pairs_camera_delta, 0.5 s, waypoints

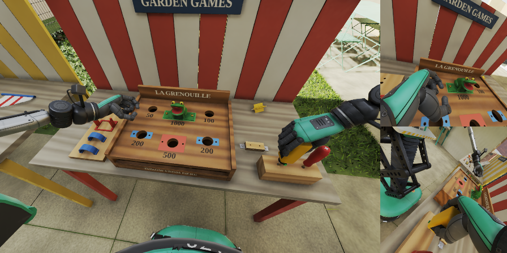R 325 78 456, 1 65 76, -100 2 -1, 35, tips 17 21 124, 21 73 126, 5 71 125, -12 68 122, -28 66 109. L -193 -55 553, 83 34 44, 3 77 -64, 10, tips 17 -29 106, 18 -65 108, 6 -44 74, -10 -40 66, -22 -40 59. Base. Head 8 45. Camera 1334, -1 -65 -76

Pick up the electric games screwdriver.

R: position x=-2 y=-45 z=-51 grip=-15 thumb thumb_x=+3 thumb_y=+44 thumb_z=-19 index index_x=-1 index_y=-28 index_z=-9 middle middle_x=+0 middle_y=-15 middle_z=-5 ring ring_x=+0 ring_y=-6 ring_z=-2 little little_x=+0 little_y=+0 little_z=+0 | L: position x=+0 y=+0 z=+0 grip=-1 thumb thumb_x=+0 thumb_y=+0 thumb_z=+0 index index_x=+0 index_y=+0 index_z=+0 middle middle_x=+0 middle_y=+0 middle_z=+0 ring ring_x=+0 ring_y=+0 ring_z=+0 little little_x=+0 little_y=+0 little_z=+0 | base forward=+0 left=+0 turn_left=+0.0 | head pan=+0.0 tilt=-0.2
